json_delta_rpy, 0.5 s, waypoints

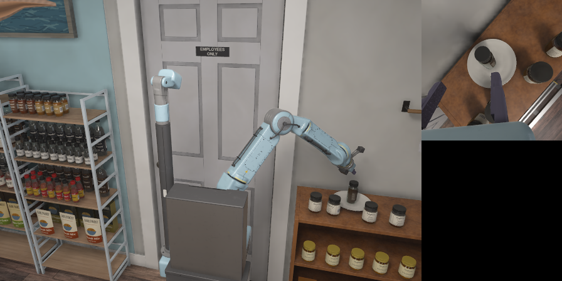R 446 -543 219, 55 -46 -69, -65 -76 -1, 72. Base. Camera -1083 -261 968, 89 24 -38, 25 -97 -1

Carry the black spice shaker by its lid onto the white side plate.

{"done": true}
